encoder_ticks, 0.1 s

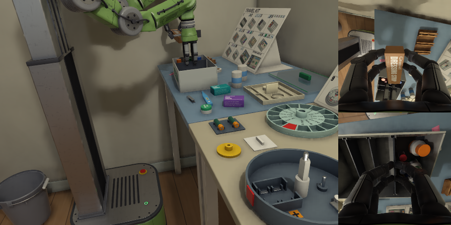R joints -31 -4 47 61 133 131 78, 454 32 884, 0 0 -100, 7 100 0, 0, tips 18 -7 147, 18 7 146, -18 7 146, -18 -7 146. L joints 15 -27 82 61 69 -158 -118, 440 293 996, 0 0 -100, 99 14 0, 35, tips 19 25 146, 18 -26 146, -18 -26 146, -18 26 146. Torso joints 776. Base. Camera 207 -1065 1147, 10 91 -41, 98 -16 -11
1690,2008,2583,2739,3556,3539,2937,0,18,-7,147,18,7,146,-18,7,146,-18,-7,146,2217,1738,2983,2747,2829,250,708,35,19,25,146,18,-26,146,-18,-26,146,-18,26,146,776,0,0,2048

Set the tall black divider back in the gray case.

1689,1997,2629,2736,3519,3594,2901,0,18,8,139,18,-13,136,-18,-12,136,-18,11,136,2210,1732,2988,2747,2825,255,722,20,19,9,141,18,-3,139,-18,-4,139,-18,3,139,776,0,0,2048
